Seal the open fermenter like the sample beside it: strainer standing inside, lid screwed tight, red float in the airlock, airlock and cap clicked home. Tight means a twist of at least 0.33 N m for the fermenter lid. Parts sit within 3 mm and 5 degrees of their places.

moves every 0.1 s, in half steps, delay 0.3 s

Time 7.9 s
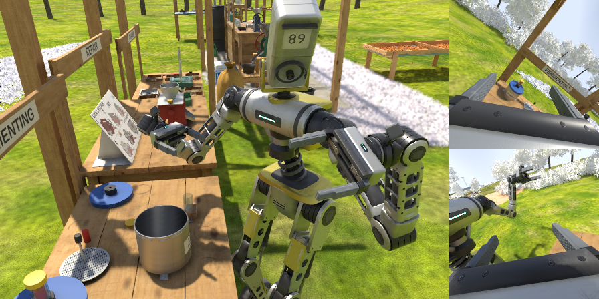C526 R476614494574507433432503426110e468659573 L539578390404507474473458587110e607642423

hold
R496504492504502498500
R488512475512506496500
R479522456522510493500
R470534438531514490500
R462550425541520490500
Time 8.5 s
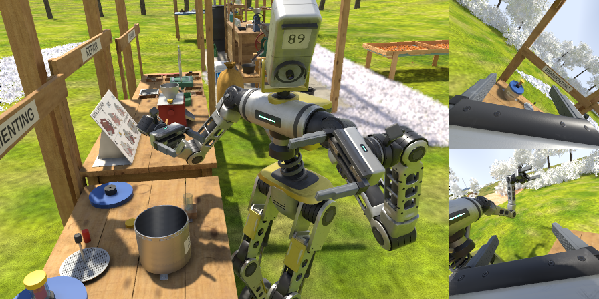C526 R475615492572509432431507428110e467658572 L539578390404507474473458587110e607642423

R452564415547528492500
R441580410553534493500e464462475
R427594412558540497500e460454474
R410604422559548502500e461450475
R394608438558556509500e464448475
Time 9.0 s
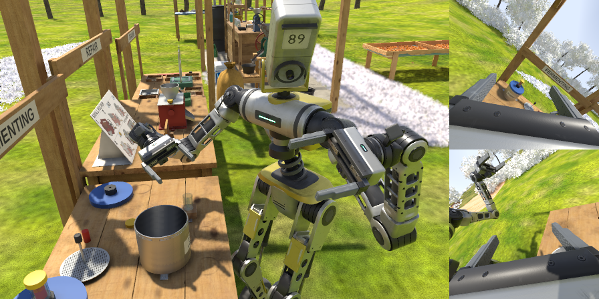C526 R463630471559531426421537452110e460651566 L539578390404507474473458587110e607642423

R379606457554560513500e466446479
R366596479547562521500e469446481
R354578500540560526500e473446483
R350558519533558530500e475446487
R353538532527554531500e480450491
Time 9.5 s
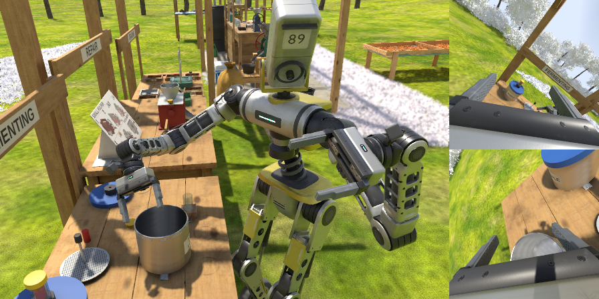C526 R434658457518571432410539517110e451637559 L539578390404507474473458587110e607642423

R369520537520546531500e484458491
R388506538515536528500e487464494
R411498533510528524500e491472496
R438494525506520516500e494482498
R469496513503510510500e497490500
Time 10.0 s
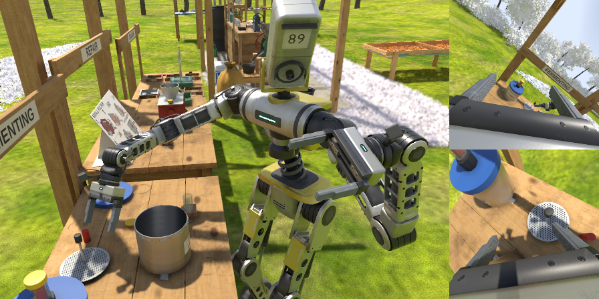C526 R398667465471583452421508561110e446625556 L539578390404507474473458587110e607642423

R489498505
hold
hold
hold
hold
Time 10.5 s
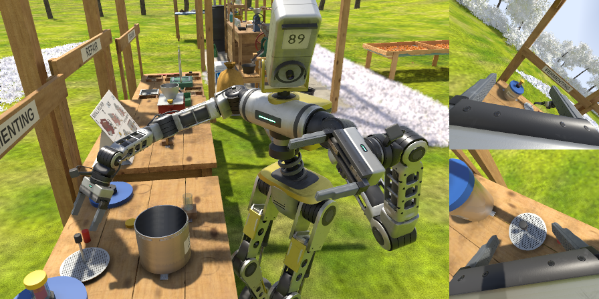C526 R390666469460582458427500568110e445622556 L539578390404507474473458587110e607642423

R494520488500500500460
R486540478501500498460
R481552475501500498460
R482548477500500500460
R486540485500500500469
R489528488
R495516494
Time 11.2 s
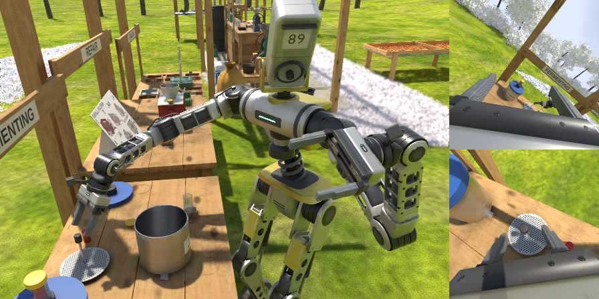C526 R386675464461582458427500568041e448625547 L539578390404507474473458587110e607642423

hold
R499500502
hold
hold
R501500498500500500461
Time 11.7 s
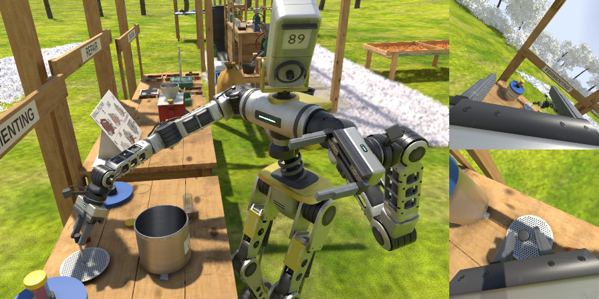C526 R385679462461582458427500568039e449625542 L539578390404507474473458587110e607642423

hold
R500500500
hold
hold
hold
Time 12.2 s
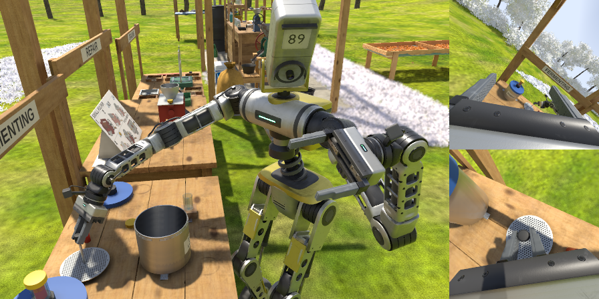C526 R385679462461582458427500568021e449625542 L539578390404507474473458587110e607642423

R500472500
R502442501
R504412501
R510398502499498502500
R521390505497496500500
R532392510497494500500
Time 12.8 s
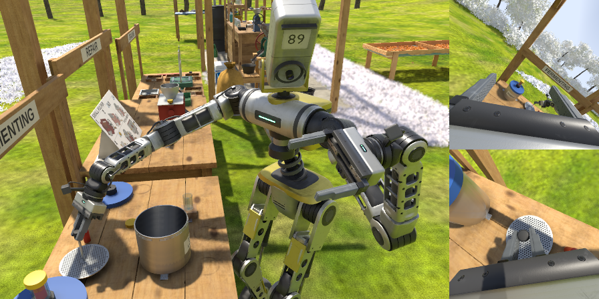C526 R385672463461582459427500569021e447621545 L539578390404507474473458587110e607642423

R548400514500492500500
R563408518500490500500
R579424523500488500500
R591442527500486500500
R601462530498484499500
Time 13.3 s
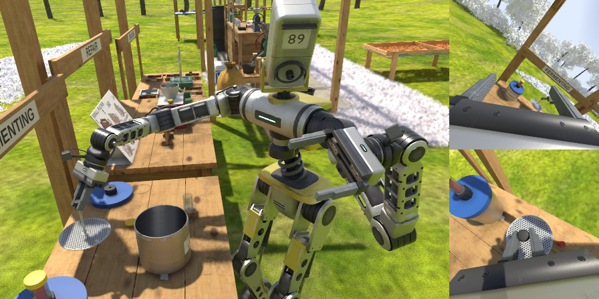C526 R394644465463582457424500565021e443612555 L539578390404507474473458587110e607642423

R606478530498484499500
R609494532500484500500
R609504532500484500500
R603514531500484500500
R591520527498486499500
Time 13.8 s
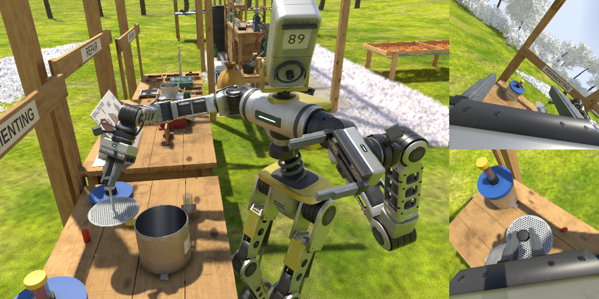C526 R420633472469582452416500554021e441612568 L539578390404507474474458587110e607642423

R568520521500490497500
R545514512501494498500
R523506506500496500500
R510502502
hold
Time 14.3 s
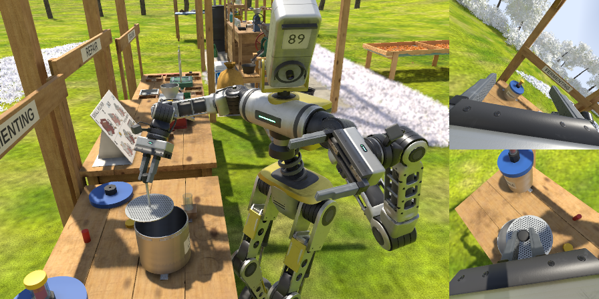C526 R443637479475582448410500544021e442615575 L539578390404507474473458587110e607642423

hold
hold
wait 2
R513500482
R526506467
R526518467
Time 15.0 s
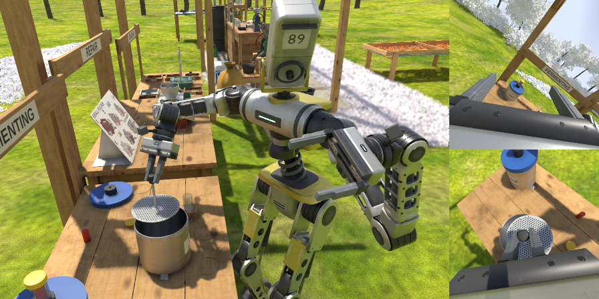C526 R445638480475582448410500543021e442615575 L539578390404507474473458587110e607642423

R516530477
R507540490
R504548498
R502556501
R500568500
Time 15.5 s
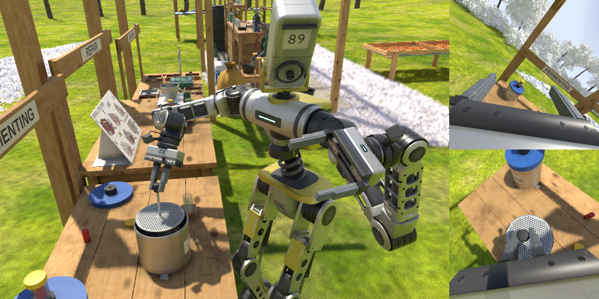C526 R449644473475582448410500543021e443619568 L539578390404507474473458587110e607642423

R499578502
R502580501
R502578501
R502570501
R500552500
